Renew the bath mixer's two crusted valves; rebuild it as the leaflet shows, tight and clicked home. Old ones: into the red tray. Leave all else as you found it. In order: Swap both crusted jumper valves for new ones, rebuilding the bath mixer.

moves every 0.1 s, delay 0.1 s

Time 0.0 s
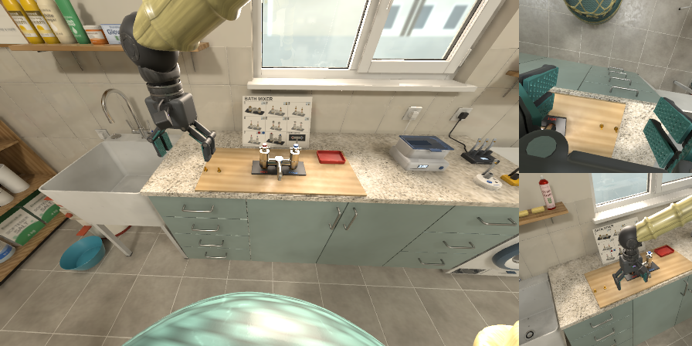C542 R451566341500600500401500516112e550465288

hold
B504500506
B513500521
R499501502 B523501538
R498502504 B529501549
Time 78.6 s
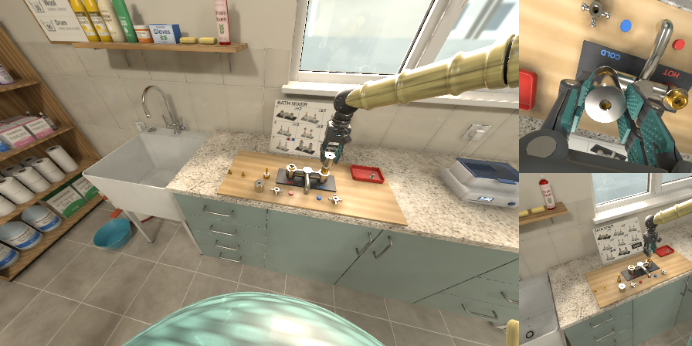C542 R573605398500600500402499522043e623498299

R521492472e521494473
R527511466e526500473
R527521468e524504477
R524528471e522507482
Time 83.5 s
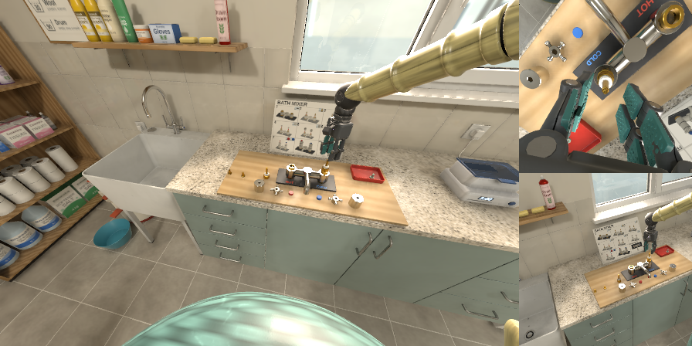C542 R573606399500600500470500596042e608488300

R500520499
R500525500
R499527500e501511511
R499526500e502511511
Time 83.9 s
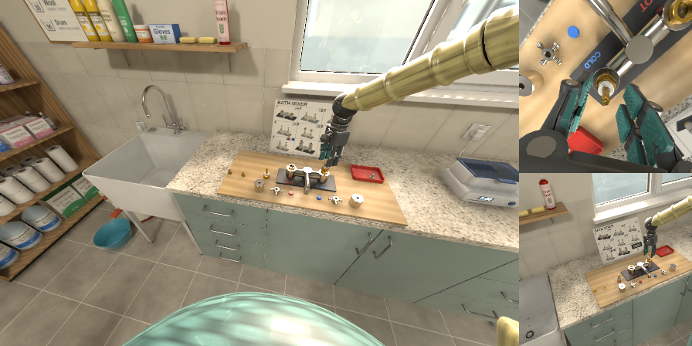C542 R573615398500600500473500596042e607491303

R500520499e500508508
R500514499e499505506
R499508500e500503503
R499503500
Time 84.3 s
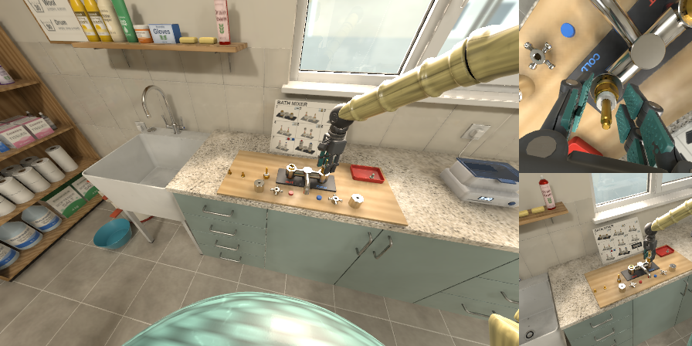C542 R573623398500600500473500596042e607495307

R500501500
R500500500500500500460
R500500500500500500460
R500500500500500500460
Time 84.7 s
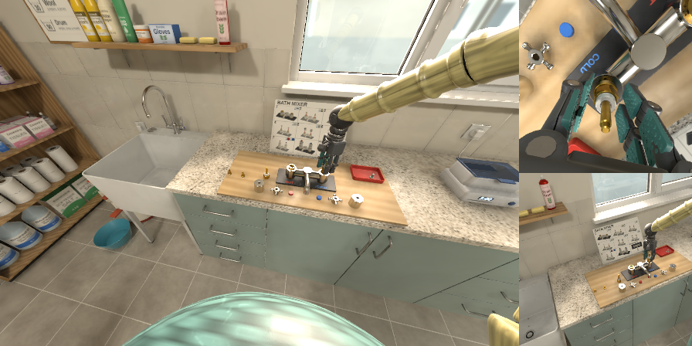C542 R573624399500600500473500596027e607495308

hold
hold
hold
R500500499500479500500
R500500499500457500500e526516498
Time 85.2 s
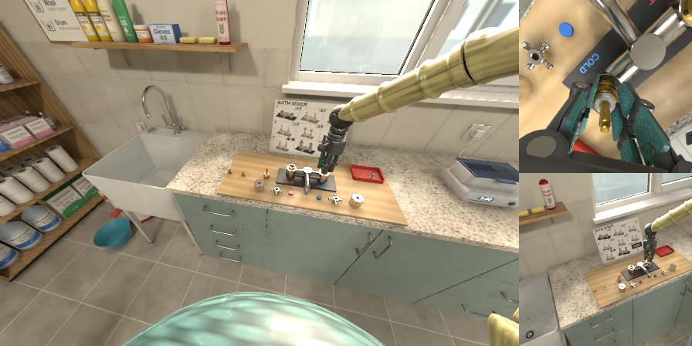C542 R573624399500600500469500595027e607495308

R500500499500448500500
R500500499499448501500e530523498
R499500500499448501500
R499500500499448501500e526523499
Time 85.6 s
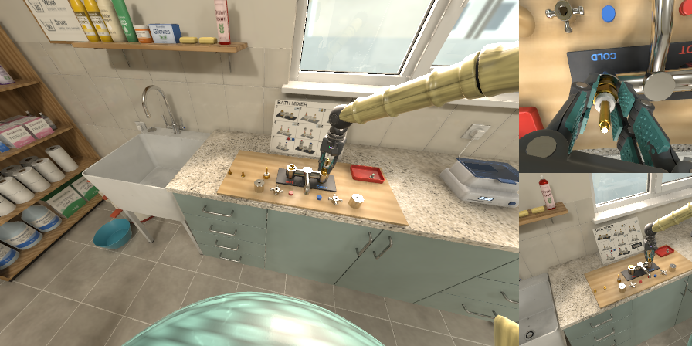C542 R573623398500600500412500547027e618502307

R499501500500448501500
R499501500500448501500e522522499
R499501500499449501500
R499501500499448501500e519522500
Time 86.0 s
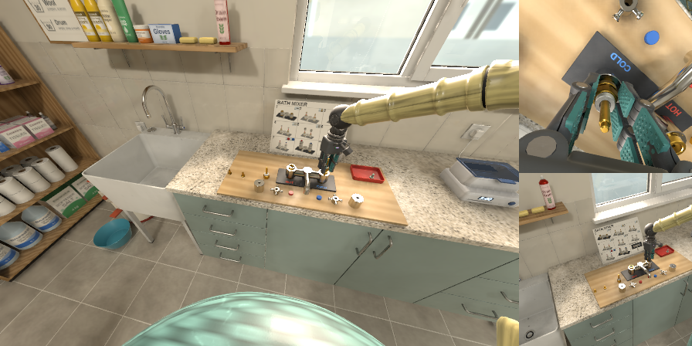C542 R573623398500600501404501472027e627511306

R499501500499448501500
R499501500499448501500e515520500
R499501500499448501500
R499501500499448501500e513520500
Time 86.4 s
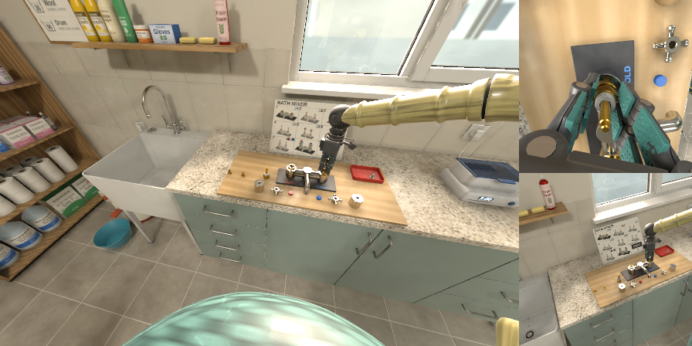C542 R573623399501600500452501412027e634519306

R498501499499448501500
R498501499499449501500e511518500
R498501499499449501500
R498501499499448501500e509516501
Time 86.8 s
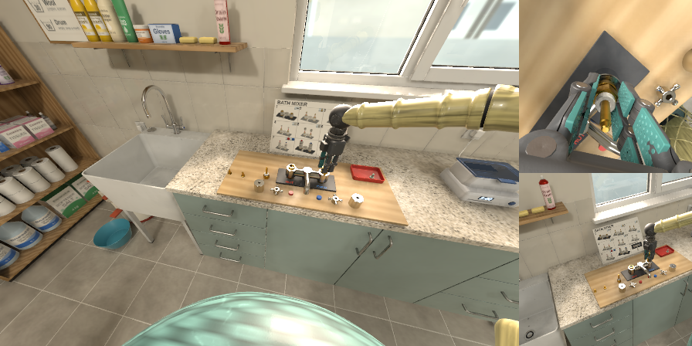C542 R573623398501600501527501404027e639526306

R498501499499447501500
R498501499498447501500e507515501
R498501499498448500500
R498501499499448500500e506514501
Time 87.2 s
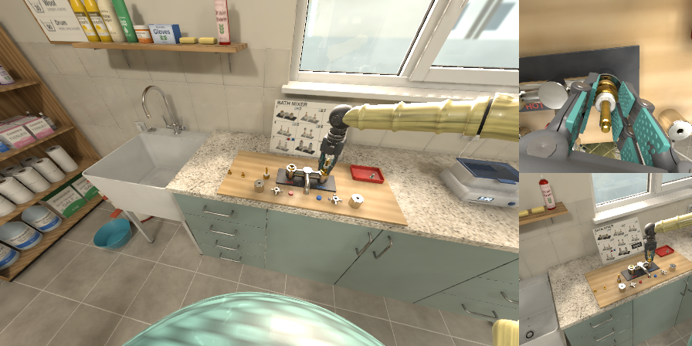C542 R573623399500600501587500451027e642532306

R498501499499448501500
R499501499499452501500e505512500
R499501499499470500500
hold
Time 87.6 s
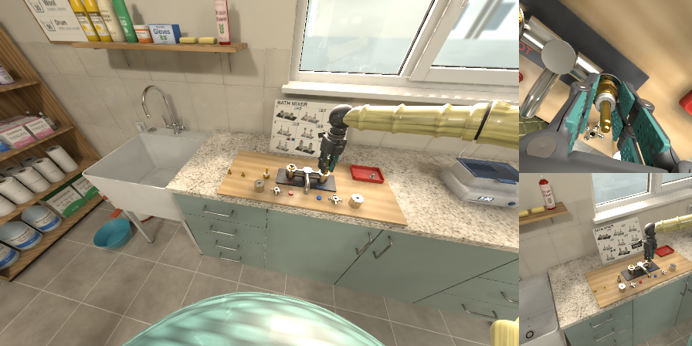C542 R573623399500600501598500521027e645537306

R499501499499498500500
hold
hold
R499501499499500500518
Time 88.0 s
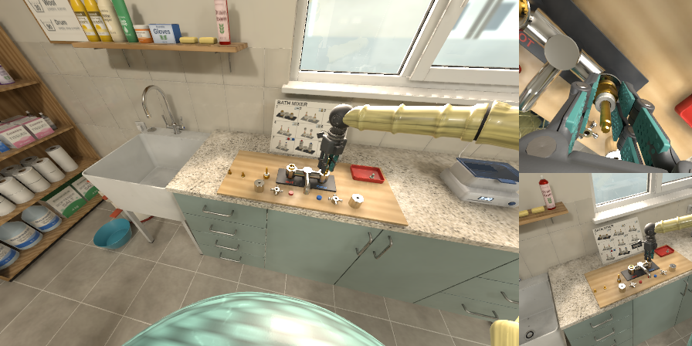C542 R573623399500600501597500525027e645538306

hold
R499501499
hold
R499499500500504500500
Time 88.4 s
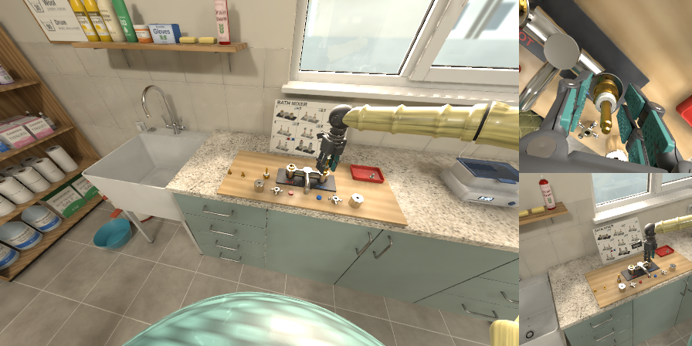C542 R573624398500600500597500525045e645538306

R499499500500522500500e499497500
R499500500500540500500
R499500500500549500500e496491500
R499500500500550499500
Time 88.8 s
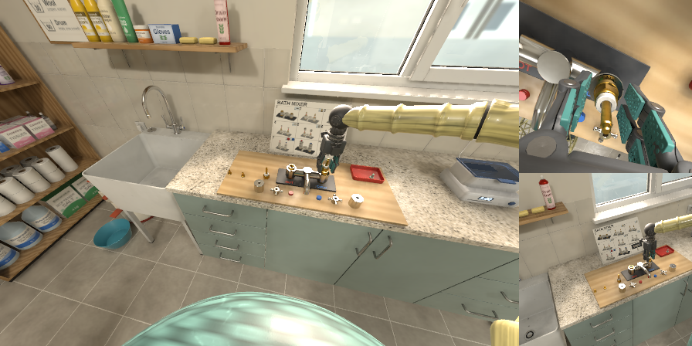C542 R573624398500600500597500474045e643535306

R500499500501551499500e494488500
R500499499501553499500
R500500499500553500500e493487500
R500499500500553500500
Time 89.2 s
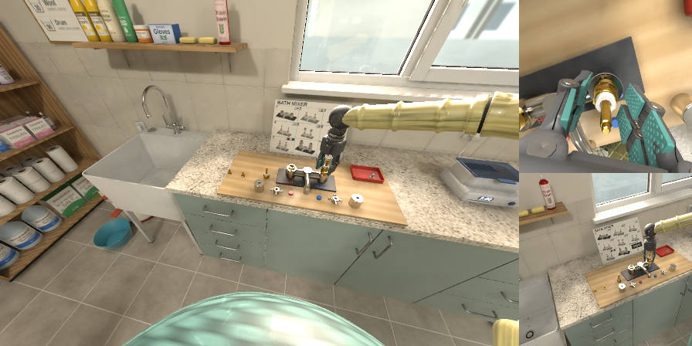C542 R573624398500600500558500419045e641531306

R499500500500553500500e492487500
R499499500500553499500
R499499500500553499500e490486501
R500498500500553499500
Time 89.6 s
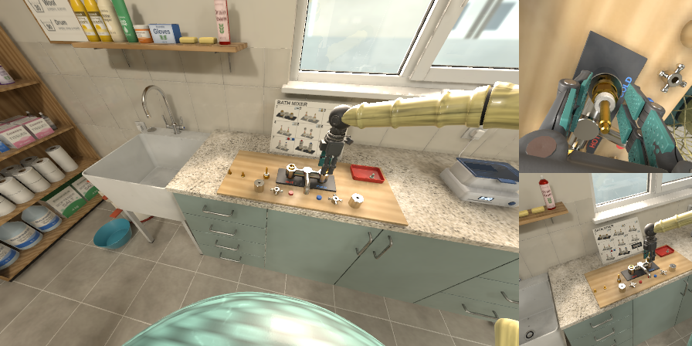C542 R573624399500600500472500404045e636523306

R500500499500553500500e489484500
R500500500501553500500
R500500500500553499500e486483501
R499499500500553499500
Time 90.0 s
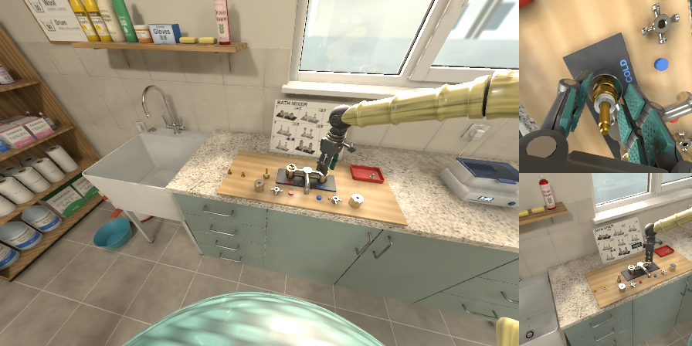C542 R573624398500600500416500445045e632517306

R499499500500553500500e483481501
R499499500500552500500
R500499500500553499500e480481501
R500499500500553499500
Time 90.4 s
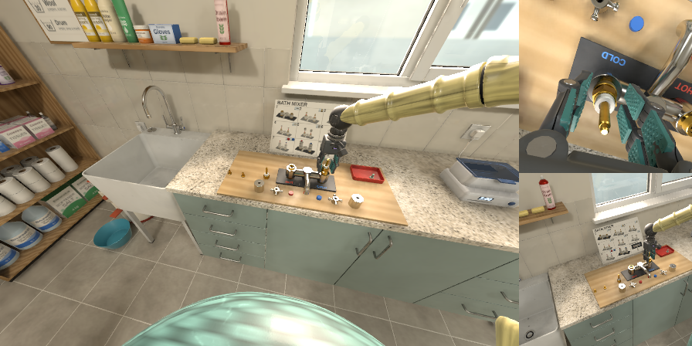C542 R573624398500600500402500522045e625509307

R500500500500553500500e476479501
R500499500500553499500e474479501
R499499499500552499500
R499499500500552499500e469480501
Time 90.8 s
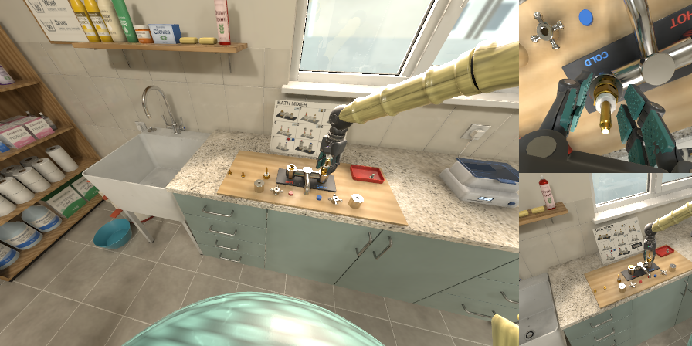C542 R573624398500600500449500586045e614500308

R500499500500553499500
R500500500500552500500e466482502
R499499500501535500500
hold
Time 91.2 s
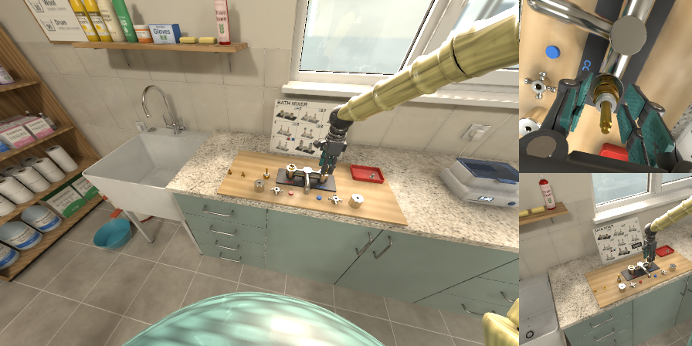C542 R573624398500600500522500598045e600492308

R500500500500502500500
hold
R500500500500500500460
R499499499500500499460
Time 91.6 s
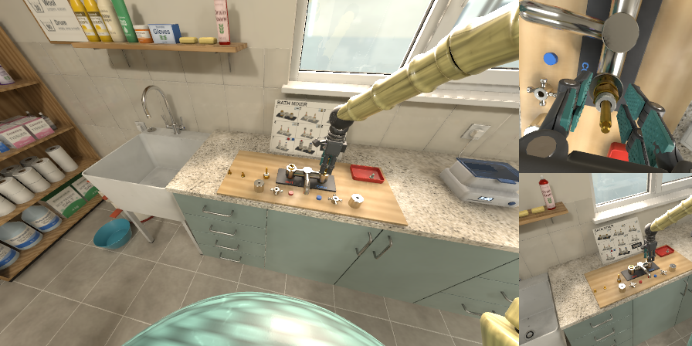C542 R573624398499600500528500596045e597490309

R500499499500500499460
R500500500500500500471
R500500499500498500500
R500500499500481500500e517508499
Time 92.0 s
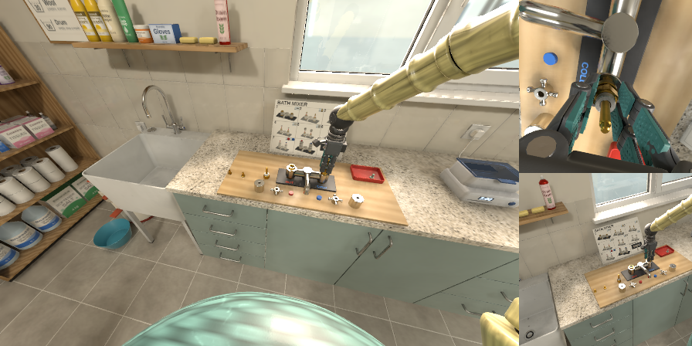C542 R573624399500600500527500596027e597490309

R499500499499461500500
R500500499499449501500e536519498
R499500499499446501500
R499501499499446501500e535523498
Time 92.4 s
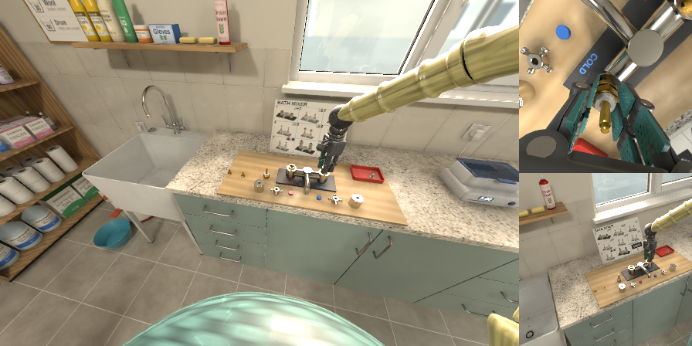C542 R573624398501600501469500595027e606495308

R499501500499447501500
R499501500499447501500e531525499
R499501500499447501500
R499501500499446501500e526525499
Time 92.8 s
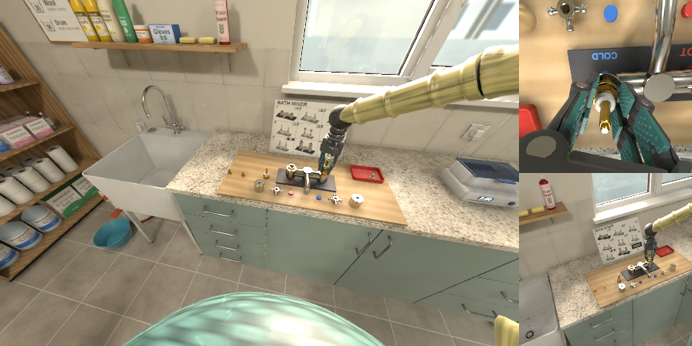C542 R573624398501600501410500544027e619504307

R499501500499447501500
R499501500499447501500e521523500
R499501500499446500500
R499501500499446500500e517522501
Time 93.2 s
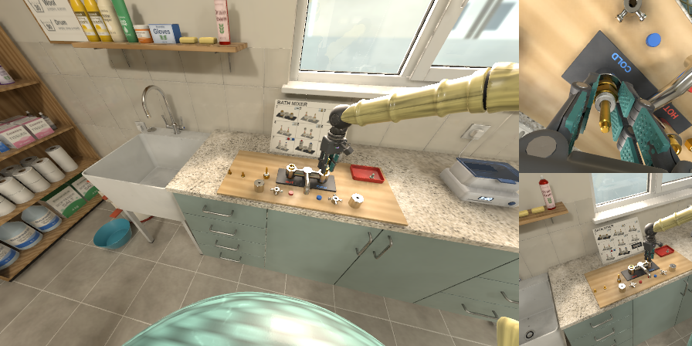C542 R573623398500600501406500466027e629513306

R499501500499446501500
R499501500499447501500e514520500
R499501500499447501500
R499501500499446501500e512519500
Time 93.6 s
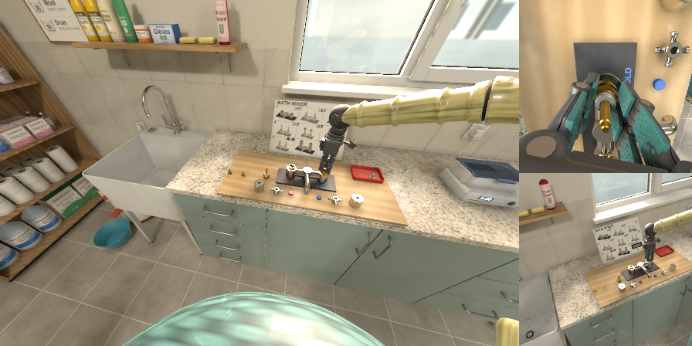C542 R573623399501600501460501408027e635521306

R499501500499447501500
R499501500499447501500e511518500
R499501500499447501500
R499501500499446501500e508516501
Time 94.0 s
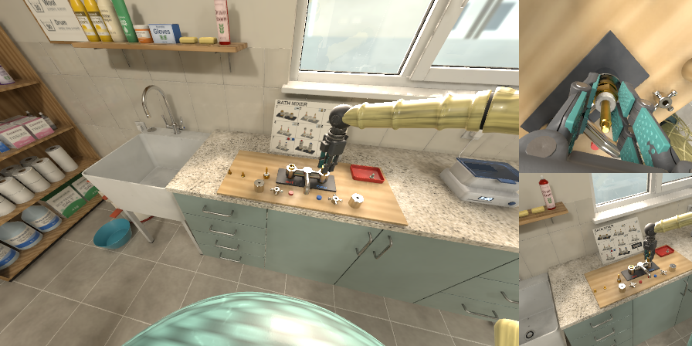C542 R573623399500600501538501407027e640528306

R499502500499446500500
R499502500499447500500e507515501
R499502500499449500500
R499502500499450500500e505513501
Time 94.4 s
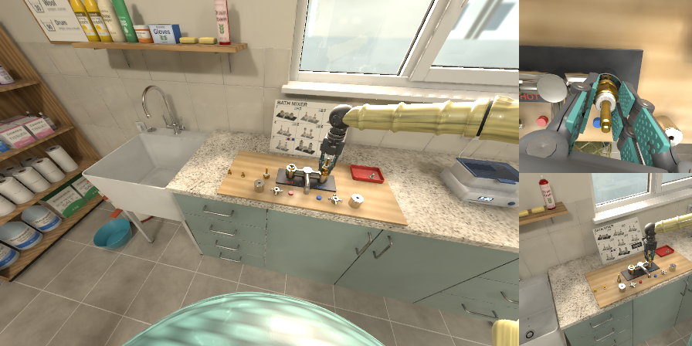C542 R573623399500600501593500463027e643534306

R499502500499449500500
R499502500499462500500e503510501
R499502500499483500500
hold
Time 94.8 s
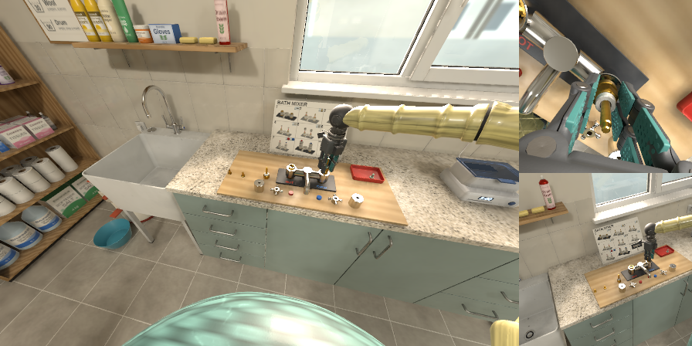C542 R573623399500600501597500523027e645538306

hold
R499502500499500500518
hold
hold
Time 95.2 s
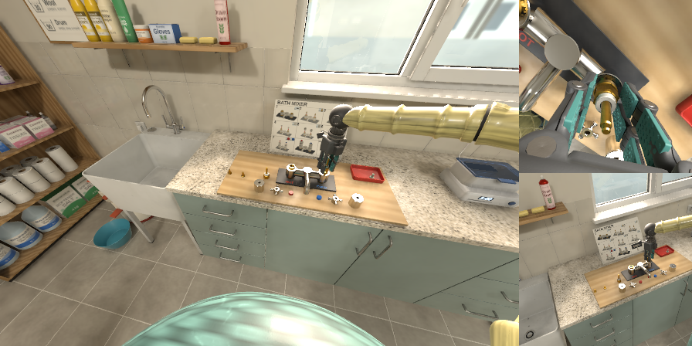C542 R573624399500600500597500525043e645538306

hold
R499499499500505500500
R499499499500523500500
R500500500500541500500e497492500
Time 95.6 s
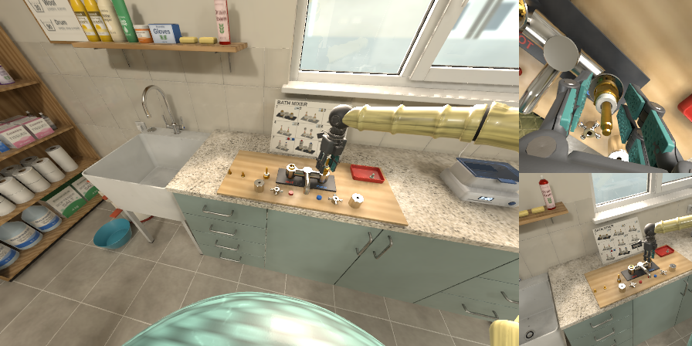C542 R573624398500600500599500517045e645538306

R499499500500549500500
R499500500500551499500e495490500
R500499500501552499500
R500500500500552499500e495488499
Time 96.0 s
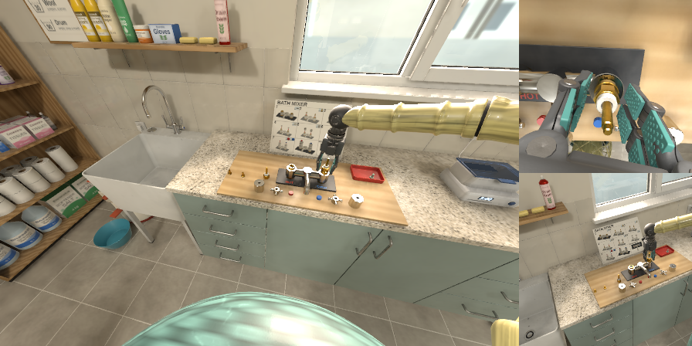C542 R573624398500600500584500446045e643534306

R499499499500553500500
R499499500500553500500e493487500
R500499500500553499500
R500499500500554499500e492486500
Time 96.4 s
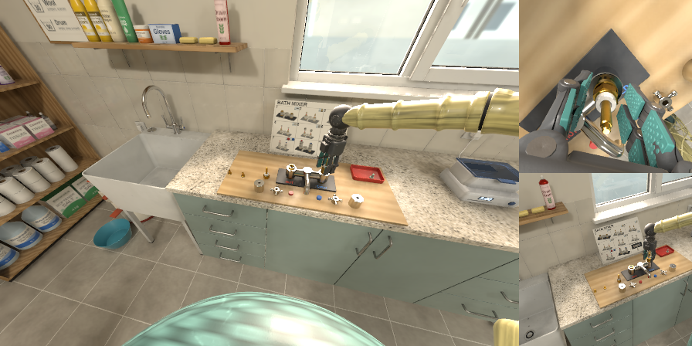C542 R573624398500600500520500402045e640528306

R499499500501553500500
R500500500500553500500e490485500
R500499500500553499500
R499500500500552499500e487483501
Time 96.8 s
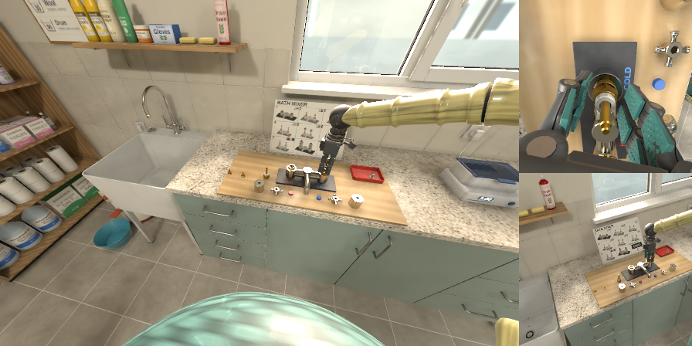C542 R573624398500600500435500424045e634520306

R498499500500553500500
R500499499500553500500e486483500
R500499500500553499500
R500500500500553499500e482481501
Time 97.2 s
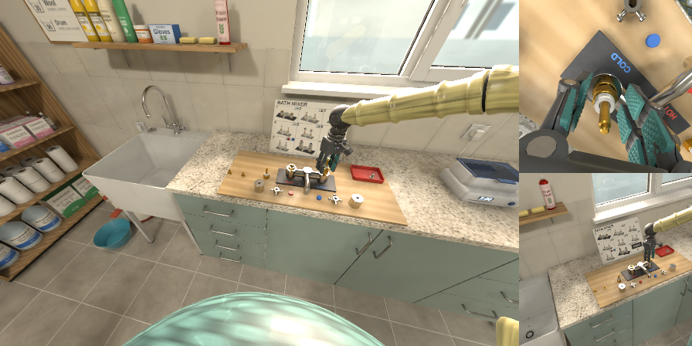C542 R573624398500600500401500485045e630514306

R499499500500553499500
R499499500500553500500e479480501
R500499500500553500500
R500500499500552499500e475480501
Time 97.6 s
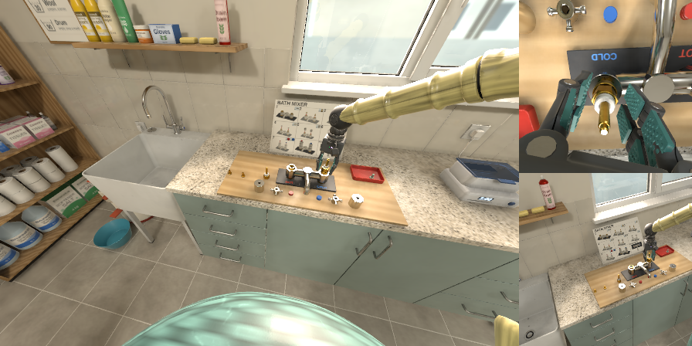C542 R573624398500600500420500560045e621505307

R499500499500553499500
R499499500500553499500e470480501
R500499500500553499500
R500499500500550500500e468482502
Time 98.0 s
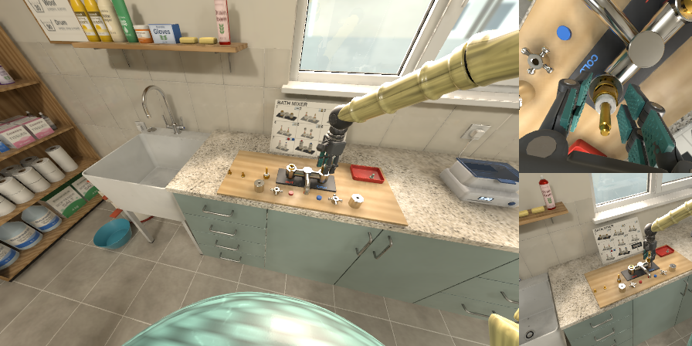C542 R573624398500600500489500599045e609496308

R500499500501532500500
R500499500501512499500
hold
R500500500500500500500
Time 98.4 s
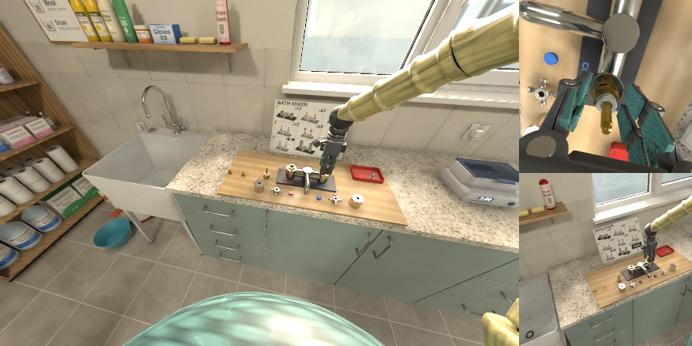C542 R573624398500600500528499596045e599491308

R499500500500500500460
R499500500500500500460
R500500500500499500460
R500500499499499500490
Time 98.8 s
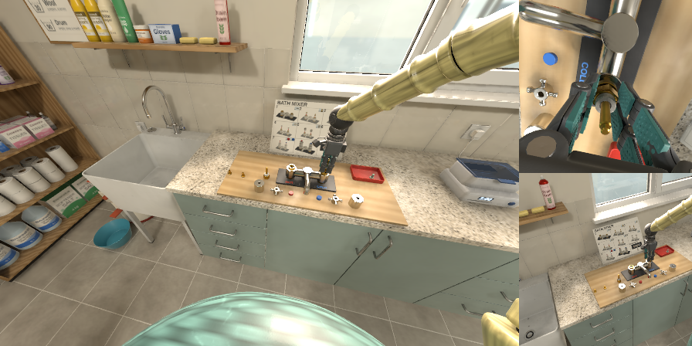C542 R573624399500600501528499596027e598491308

R500500499499498500490
R500500499500480500490e518509498
R499500499500459501500
R500500499499448501500e536520498
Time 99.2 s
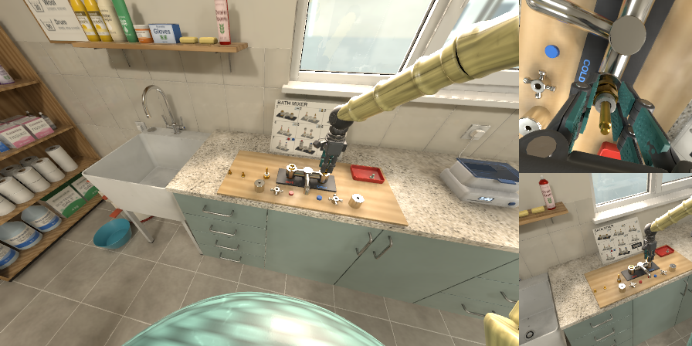C542 R573624398501600500507500600027e602492308

R500500499499446501500
R499500500499447501500e533523498
R499500500499447501500
R499501500499447501500e529524499
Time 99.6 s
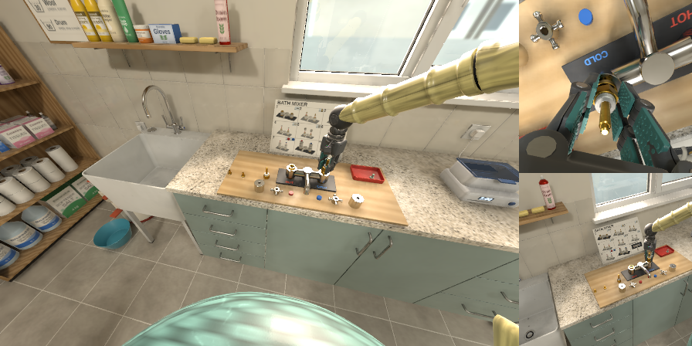C542 R573623398501600501433500574027e615500307

R499501500499447501500
R499501500499447501500e524523499
R499501500499446501500
R499501500499446501500e520523500
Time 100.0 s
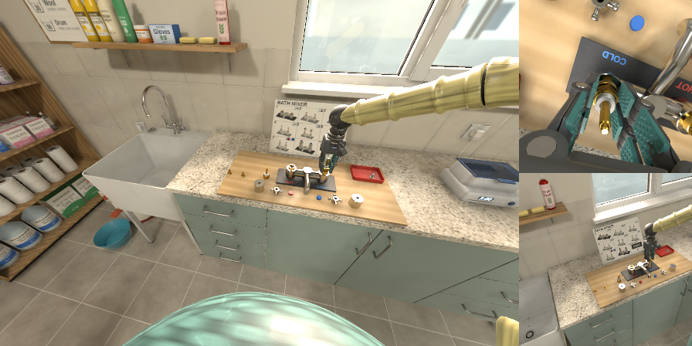C542 R573624398500600500400500503027e626510306

R499501500499447501500
R499501500500446501500e517522500
R499501500500447501500
R499501500499447501500e514520500
